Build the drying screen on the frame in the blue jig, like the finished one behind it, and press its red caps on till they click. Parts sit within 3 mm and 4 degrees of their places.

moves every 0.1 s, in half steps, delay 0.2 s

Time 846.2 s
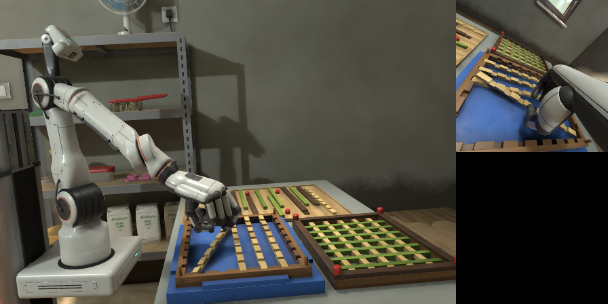C508 R489584480522597501594479472007t525546655i525588657m509562605r486557594l469555584e363485535

R503522497
R503516500
R500510500
hold
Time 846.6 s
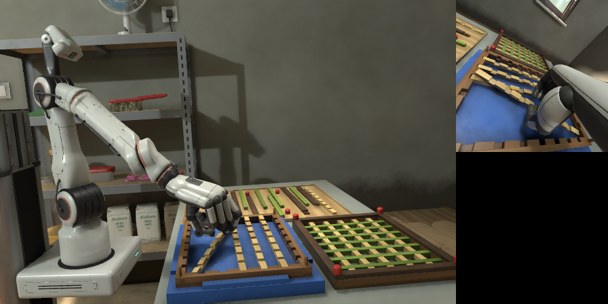C508 R489588480523597501593479471007t525546655i525588657m509562605r486557594l469555584e366485534

hold
R500498500t500502500i501497500
Rt500505500i501495500
hold
R500500500i500495500
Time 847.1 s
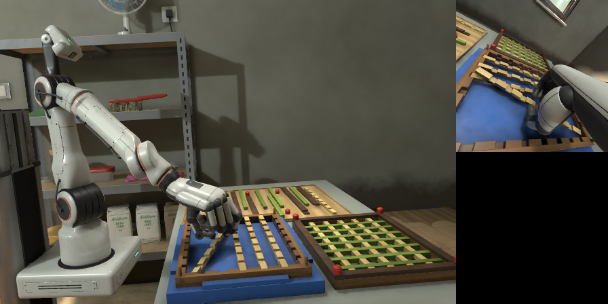C508 R489588480523597501593478471006t525547655i525587657m509562605r486557594l469555584e366485533

Rt500503500i500495500
Rt500498500i500494500
Rt500500499i500498499
Rt501503497i501496497m500500497r500501497l501500498
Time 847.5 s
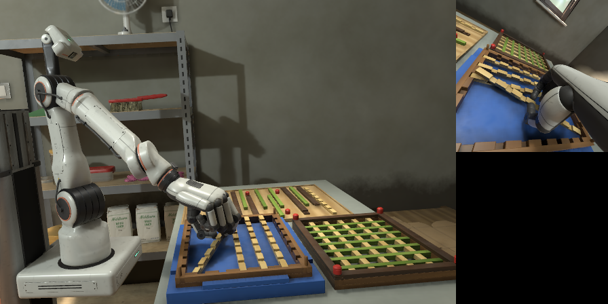C508 R489588480523597501593478471000t525551655i526582658m509561605r486557594l469555584e366484533

Rt501508496i501495496m500500495r500500496l501501496
Rt501505497i501496497r500500496
Rt500506498i500495498m500500495r500500496l501501496
Rt501507498i501495498m500500496r500500496l501501497
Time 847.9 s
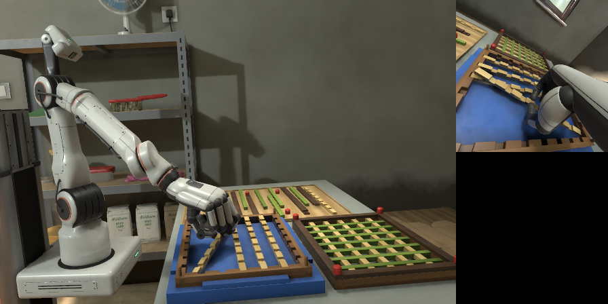C508 R489588480523597501593478471000t525551654i526580656m509561601r486557590l470556581e366485533

Rt500507497i501494497m500500496r500501496l501501497
Rt501508497i502493497m500500496r500501496l500501497
Ri501493497m500500496r500501496l500501497
R500498500m500500496r499501496l500501497
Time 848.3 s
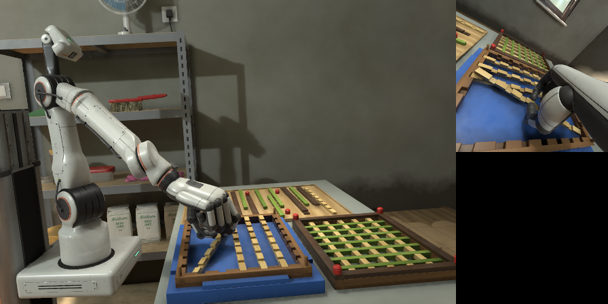C508 R489588480523597501593478471000t525551654i526580657m509562596r486557586l470557577e366485533

R500494500m500501496r499501497l500501497
R500488500498500501500
R501480502495498504500m500502498r500502498l500501498
R501476502494498505500
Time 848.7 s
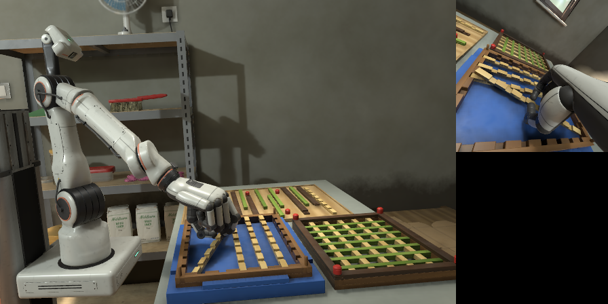C508 R489587480523597501593479471000t525551655i526580657m509562591r486558582l469559574e366485534

R500476500494498508500
R500480500492496509500m500501499r499502499
R502486499495488507500
R503496497498478504500
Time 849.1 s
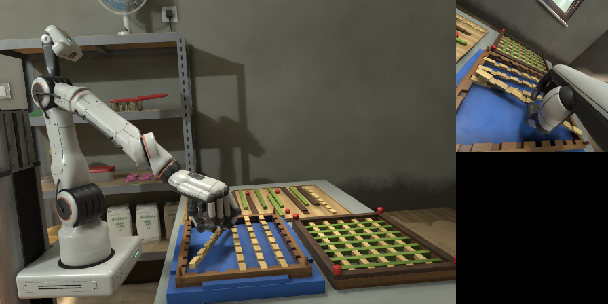C508 R489583480518598497595482473000t525551655i526580657m509564590r486560580l469560572e363485534

R503500497501472502500
R503500497501470502500
R503498497500470500500
R504498499500472500500
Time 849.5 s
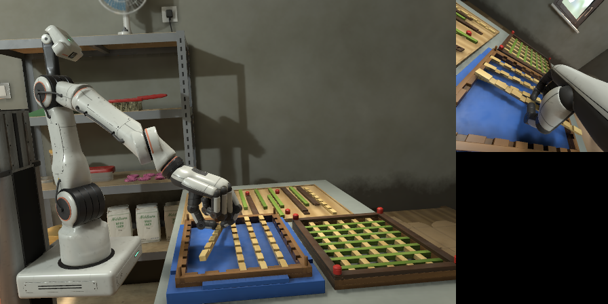C508 R490582479516599498599484493000t525551655i526580657m509564589r485561580l469560572e369484532

R502502499
R500508500503496500500
hold
hold
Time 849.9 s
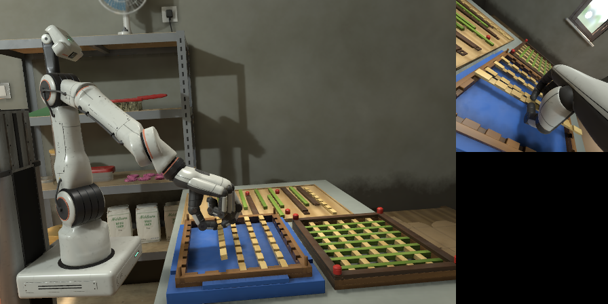C508 R490582479516599500599484506000t525551655i526580657m509564589r485561580l469560572e373484530

hold
R499508498504502502500
R499518498505502503500
R499518498
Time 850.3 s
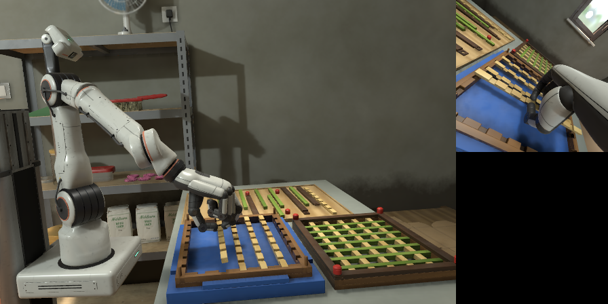C508 R490583480515599502599485505000t525551655i526580657m509564589r485561580l469560572e374483529

R499512498
R497506500
R494502499
R493502501
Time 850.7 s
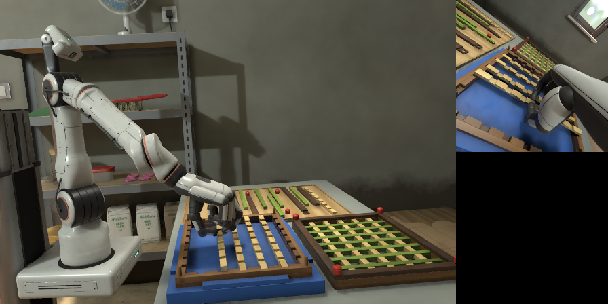C508 R490586479514599503599486505000t525551655i526580657m509564589r485561580l469560572e375483528

R493502501
R497502500
R499502498501500502500
R500504500501500510500
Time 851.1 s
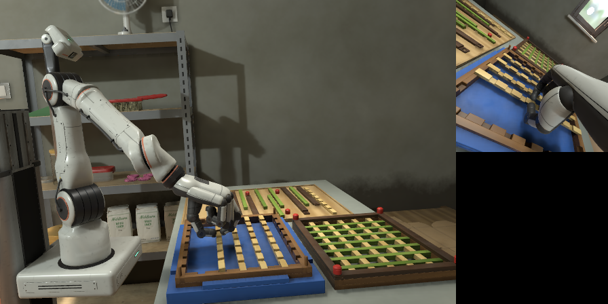C508 R489587479514599503599486504000t525551655i526580657m509564589r485561580l469560572e375483529

R503506500500500516500
R503510500498500517500
R503508500498500517500
R503504500
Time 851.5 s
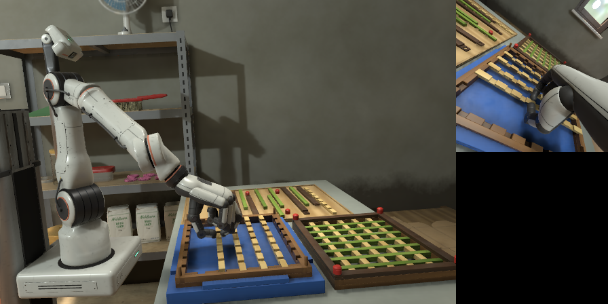C508 R489589479505600503600495504000t524551655i526581657m509564589r485561580l469560572e378483526

hold
hold
Rt501504498i501496498
R500502500t500499500i500499500
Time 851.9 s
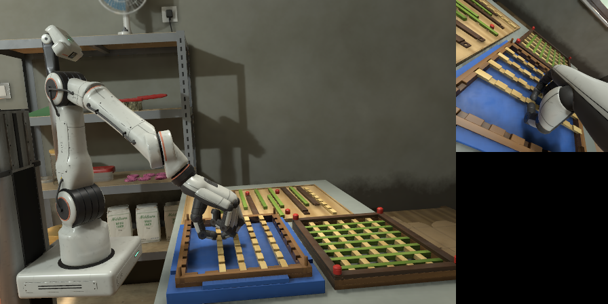C508 R489589479501600503600499504000t524551655i526581657m509564589r485561580l469560572e379483525

Ri500501500
R498500501t500498500i500502500
Rt500497500i500503500
R500496500t500497500i499504500
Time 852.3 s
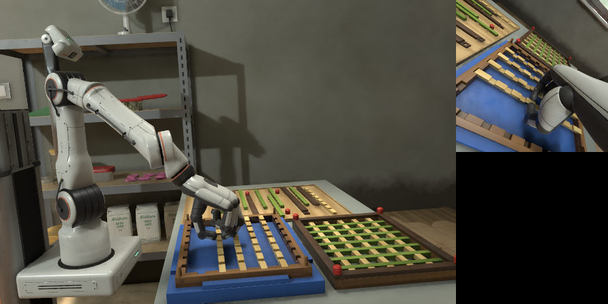C508 R489589479501600503600499504001t524550655i526581657m509564589r485561580l469560572e379483525

R500482500i499505500
R503468503498500501500m500499503r500499502l500499502
R509452514m500498509r501496505l501497504
R519444529500498503500t500498500i500502500m500497511r501497509l500497508
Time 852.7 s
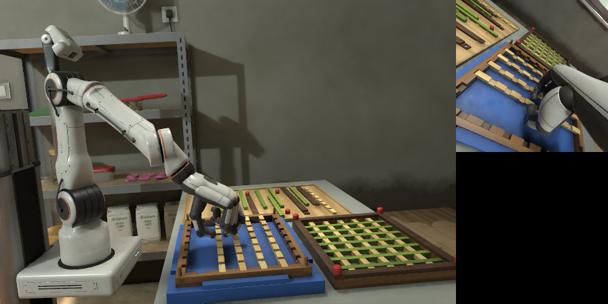C508 R490585480500600502600500504007t524547655i525587657m509564591r485560581l469559573e378483526

R531448550t500493500i499506500m500498511r501500507l500498504
R543458571t499487502i499511499m500498505r500499504l500500502
R551468583500498500500t498484505i498515505m500500503r499500503l501500502
R552478587500498500500t495484513i497517515m500501503r499500503l501501504
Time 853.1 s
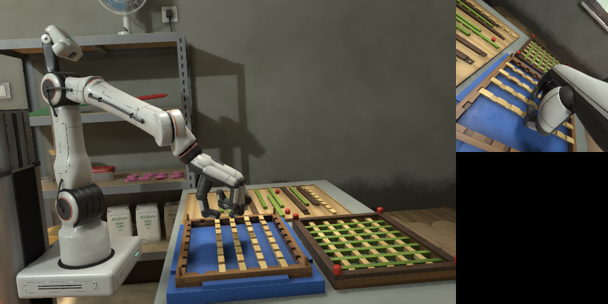C508 R497574493499600502600501505018t524538656i524595656m509561602r486558589l469557579e375483527

R554486590501498502500t498486518i498515521r500500503
R554492590501498502500t500491515r500500503l500500502
R556496589500498500500t502496508i500503506l500499502
R553498589t501500503i500501501r500499502
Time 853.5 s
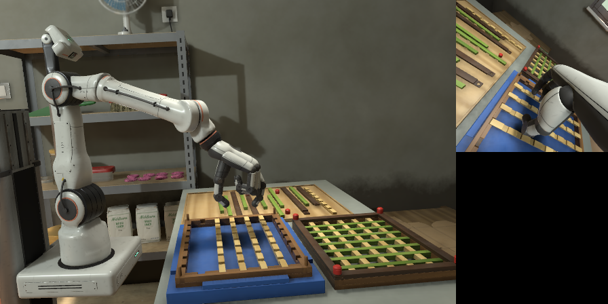C508 R508572510496600501600503507044t521522673i521613677m509562605r486558592l469557582e379483525

R553498589502498499500l501499501
R554500590t500498501l501499501
R555500592502498499500t500497500
R554500590500498500500t499498500
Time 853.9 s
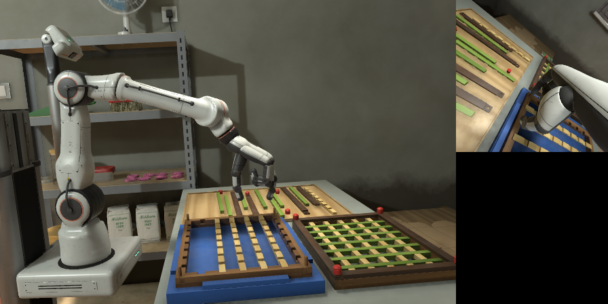C508 R521571533496600501600504508046t522521677i521614678m509562605r486557594l470556584e389484525

R553500589501498502500
R554500587503498500500
R554498587502498499500
R552500587502498499500
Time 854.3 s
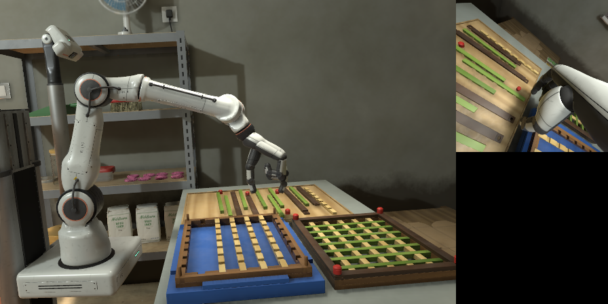C508 R532571551494600501599506509047t521519677i521614678m509562605r486557594l470555585e403486528

R552500587502498499500
R554500587502498499500
R554500587500498500500
R553502586
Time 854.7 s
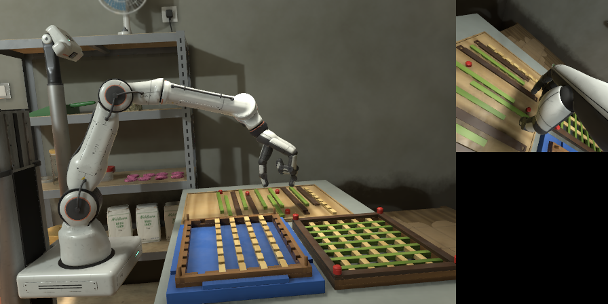C508 R544571571493600500599507510047t521519677i521614678m509562605r486557594l470555585e417492535

R553506586502498499500
R553510589503498500500
R553518586
R551526580502498499500
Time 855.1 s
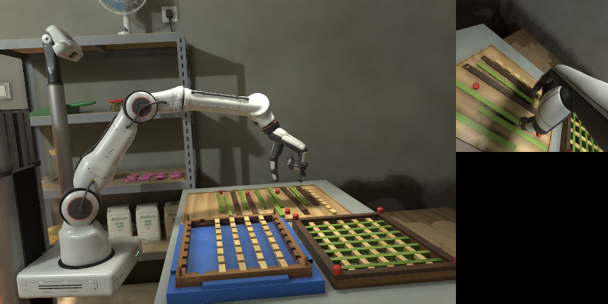C508 R557574593491600500599509512047t521519677i521614678m509562605r486557594l470555585e432503545

R540536563
R527542545502498499500
R516542526
R506534508
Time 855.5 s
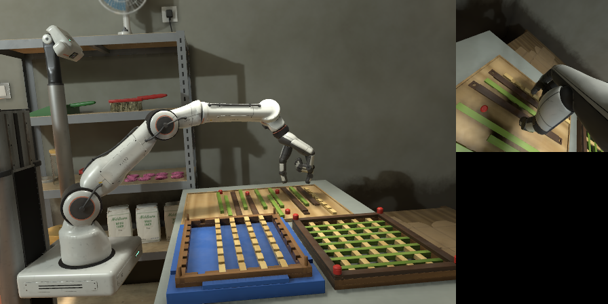C508 R564581605490600499599510513047t521519677i521614678m509562605r486557594l470555585e444518554

R502516499
R499504496
hold
hold
